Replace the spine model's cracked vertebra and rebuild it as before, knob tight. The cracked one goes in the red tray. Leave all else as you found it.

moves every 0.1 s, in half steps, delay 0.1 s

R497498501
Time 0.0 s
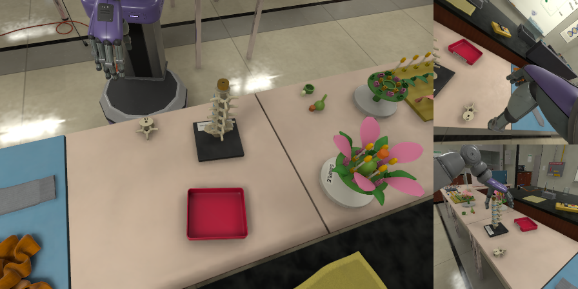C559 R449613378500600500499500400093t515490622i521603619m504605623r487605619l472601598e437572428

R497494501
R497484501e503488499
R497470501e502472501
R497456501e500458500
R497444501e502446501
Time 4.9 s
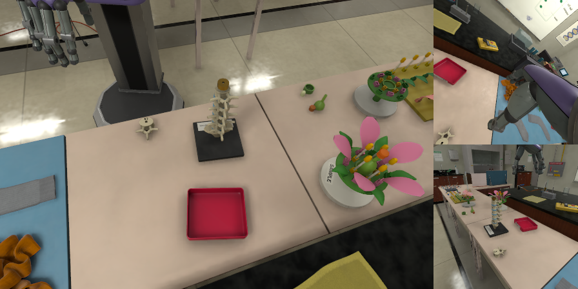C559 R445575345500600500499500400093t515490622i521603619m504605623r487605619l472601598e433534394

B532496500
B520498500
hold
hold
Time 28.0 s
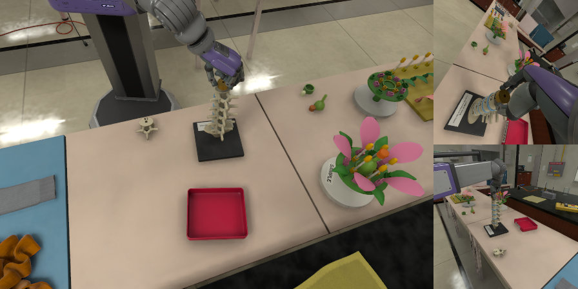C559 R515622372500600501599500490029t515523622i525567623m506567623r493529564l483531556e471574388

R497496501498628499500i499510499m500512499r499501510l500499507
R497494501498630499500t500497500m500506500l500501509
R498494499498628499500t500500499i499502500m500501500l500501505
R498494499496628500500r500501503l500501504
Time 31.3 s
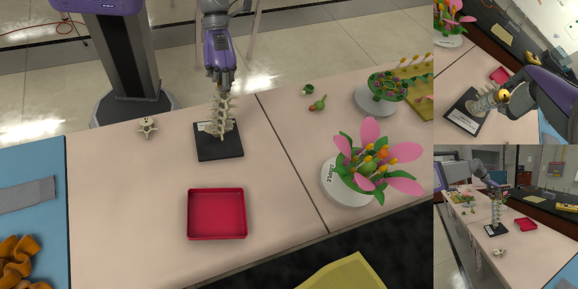C559 R514622372499600501533501406025t514528621i525566623m506568622r492528567l483530558e482574413

R497494501499372497500t503510498r500500497
R497494501501372498500
R497494503501372498500
R497494503501372498500
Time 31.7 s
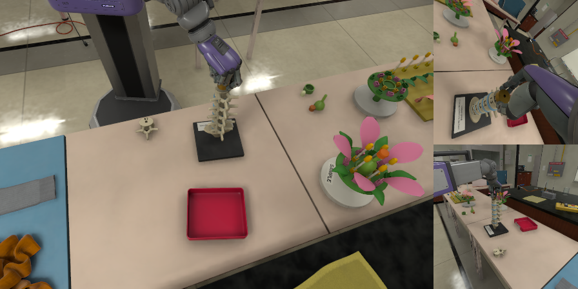C559 R514622372499600499592501461025t515526622i524565623m506567622r492528565l483531557e471574398

R497494501502396496500
R497494501503440497500
hold
hold
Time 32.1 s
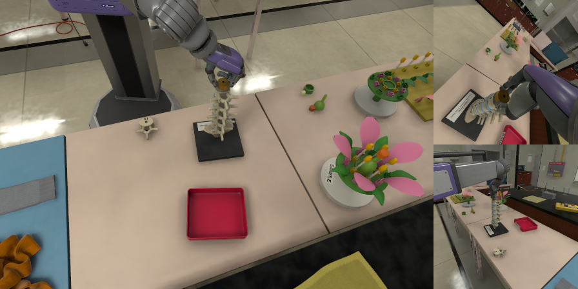C559 R515622372500600499597500525025t516526622i524564623m506566622r492528565l483531557e473574382

hold
R497496501500506500500t500506498i499496499m500499499
R497496501500512500500t500499500i500499500m500499500r500500501
R497496501500518500500i500501500m500501500r500500501
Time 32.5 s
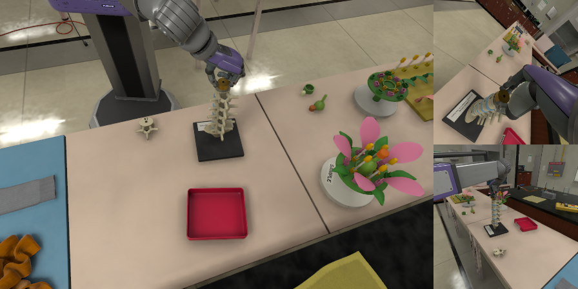C559 R515622372500600500596500526025t516526622i524565623m506567622r492528565l483531557e473574381

R497496501500526500500r500500499
R497496501500546500500t501499500i500501500m500501500r500500499
R497498503500570500500m500501500
R497498503498598499500t501495500i499505500m500505500r500500501
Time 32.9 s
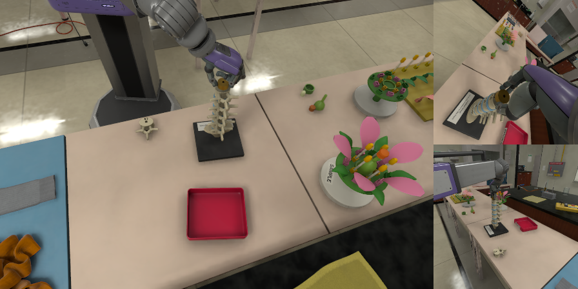C559 R514622372500600500600500509028t515524622i525567623m506568622r493528565l483531557e471574385

R497498503498616499500t500493500i500515499m500509500r499501505l499501504
R499498502498626499500t499494500i499512499l500500505
R499498502498628499500t499498500i499506499m500504501r499503507l500501510
R499496502498628499500i499499500r500502507l500500506
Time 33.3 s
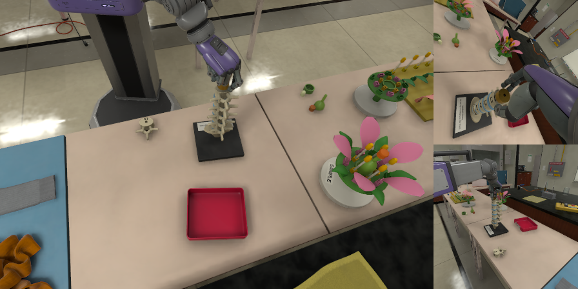C559 R514622372500600501582501443044t516518622i524578623m506576622r492529569l482531560e472574402

R499496502497628501500r500502506
R500496500497628501500l500501502
R500498500497630501500r500500502l500501505
R498498499499628502500
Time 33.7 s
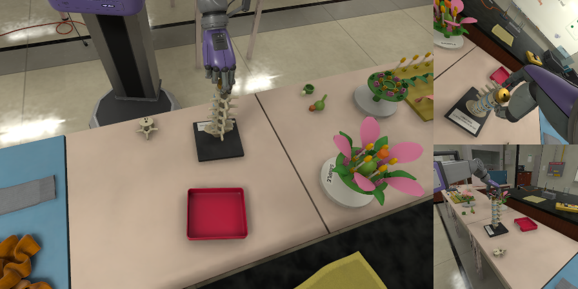C559 R514622372501600501514501401044t515518622i523577623m506577623r492531576l482531566e486574414

R497498501501630503500l500501502
R498498499501628503500l500500501
R499498502501622503500l500500501
R499498502500582504500
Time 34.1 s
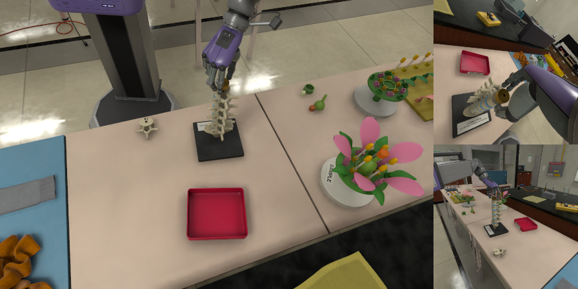C559 R514622372502600500436501423044t515518622i523577623m506577623r492531578l482532569e507573410

R497498501501540503500
hold
hold
hold
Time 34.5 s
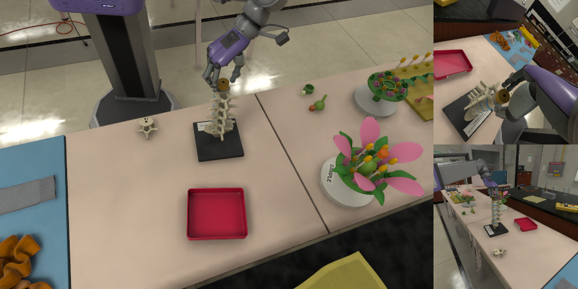C559 R514622372501600499413500451044t515518622i523577623m506577623r492531578l482532570e515573403

Rt500503500i500495500m500496500
Rt500507500i500491500m500492500
Rt500510500i500489500m500490500
Rt500511500m500489500
Rt500506500i500493500m500494500
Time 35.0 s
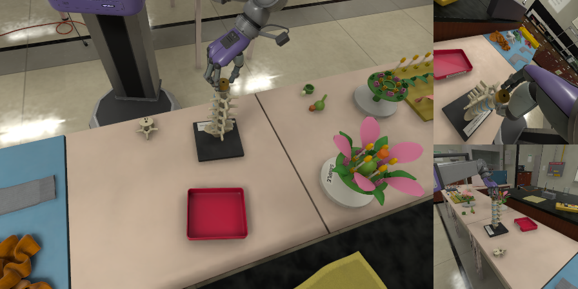C559 R514622372500600500413500451028t515525622i523568623m506568623r492531578l482532570e515573403

Rt500501499i500496499m500499499
Rt500506497i500494499m500497498r500500498l501500499
Rt501512496i499493499m500495497r500499496l501499497
R499498502500476500500t501513496i499492499m500494498l502499496
R499498502500432500500t501513496i499492498m500494498r500499496l502499496
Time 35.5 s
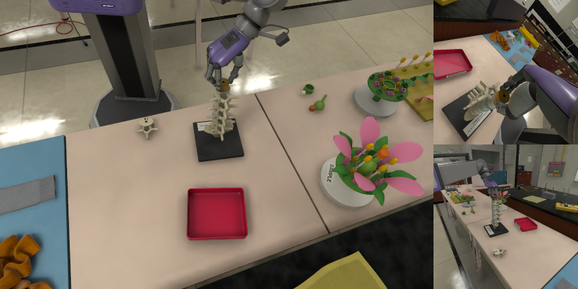C559 R514622372500600500413500451025t516526622i524566623m506566623r492531577l482532569e515573403

R499498502500392500500r500499496l502500496
R498496504500376500500m500493498r500499496l501499496
R498496504498372499500t501512497r500499496l501499496
R498496504498372499500r500499496l500499496
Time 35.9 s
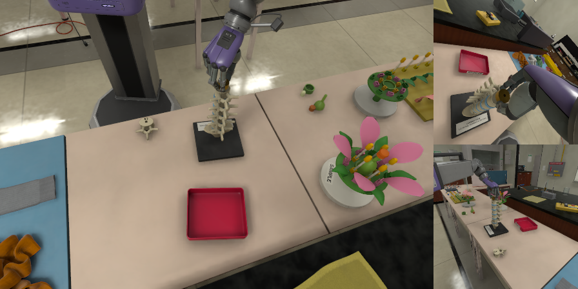C559 R514622372500600501452501412024t516527622i524566623m506566623r492530572l484531563e503574412

R499496502499370497500i498491499r500499496
R499496502499372497500r500499496
R497496501499372497500r500499496l501501498
R497496503499372497500
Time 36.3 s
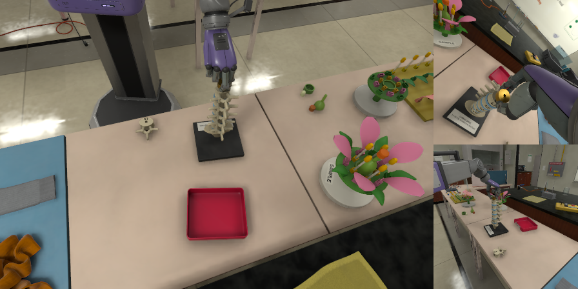C559 R514622372499600500543501410024t515527622i524565623m506566623r492528568l483530559e478574411

R497496503501372498500
R499496502501372498500r500500497l500501499
R499496502501372498500
R499494502503370499500
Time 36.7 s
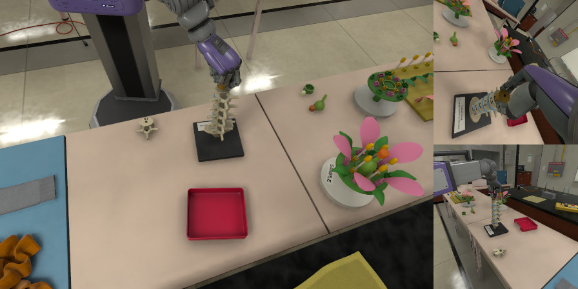C559 R514622372499600499592501460024t515526622i524565623m506566623r492528566l484531557e471574399

R497494501503396497500
R497494501503440497500
hold
hold
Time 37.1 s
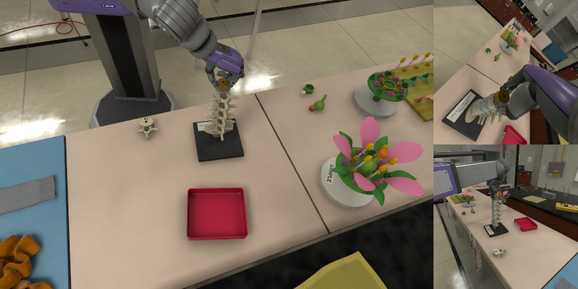C559 R515622372500600499597500525024t516525622i524564623m506565623r492528565l483531556e473574382

hold
R497496501500504500500t500507498i500497499m500497499
R497496501500510500500t500499500i500499500m500499500r500500501
R497496501500518500500i500501500m500501500r500500501
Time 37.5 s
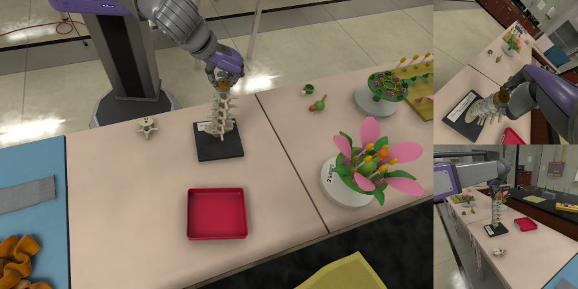C559 R515622372500600500597500526025t516525622i524564623m506565623r492528565l483531556e473574381

R497496501500526500500r500500499
R497498501500548500500t500499500i499501500m500501500r500500499
R497498501500572500500i499501500m500501500
R497498503500598500500t500495500i499506500m500505500r500500501
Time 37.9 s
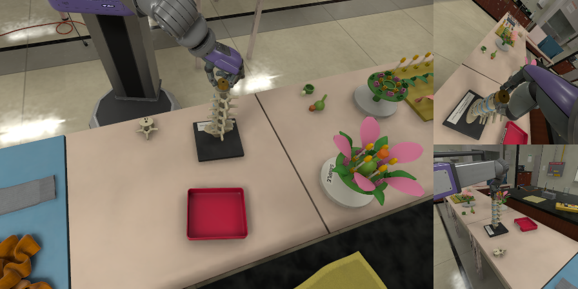C559 R515622372500600500600500509028t515524622i524566623m506567623r493528565l483531557e471574385

R497498503498614499500t500493500i500515499m500510499r499501505l499500502
R497498501498624499500i500517499m500511499r499501506l499500509
R499498502498628499500t500497500i500506499m500506500r499503510l499500507
R499498502498628499500t500501500i500499500m500501500l500501509
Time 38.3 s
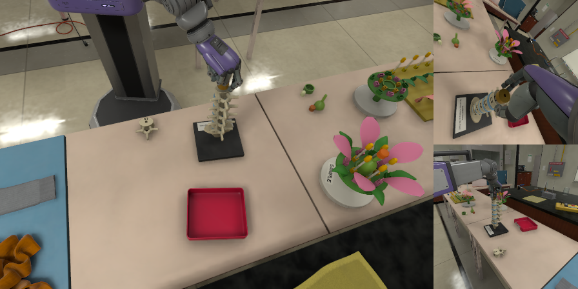C559 R514622372500600501582501443045t515518622i523579623m506576623r492528569l483531559e472574402

R499496502497628501500t500501500i500495500l500501506
R498496499499628502500r500501503l500501506
R498498499499630502500m500499500l500501502
R498498499499630502500l500501502
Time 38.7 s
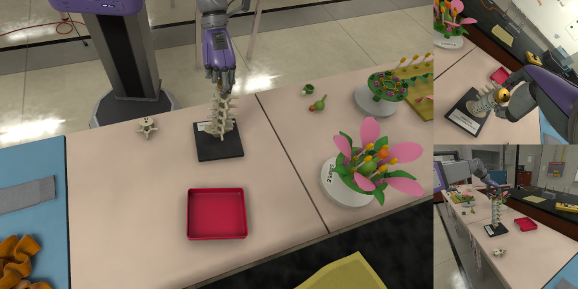C559 R514622372501600501514501401044t515518622i523577623m506578623r491531577l482532568e486574414

R497498501499630502500
R499498502501630503500
R499500502503622503500l500500501
R499500502503582503500
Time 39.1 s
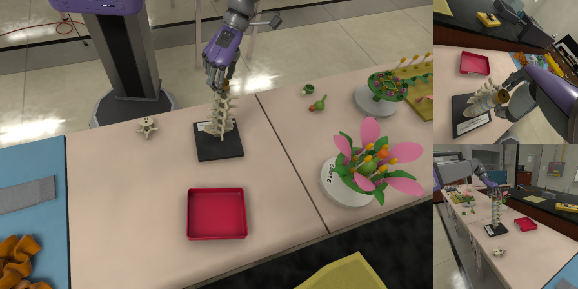C559 R514622372502600499436501423044t515518622i523577623m506577623r492531578l482533570e507573410

R497498501503538503500
R497498503
hold
hold
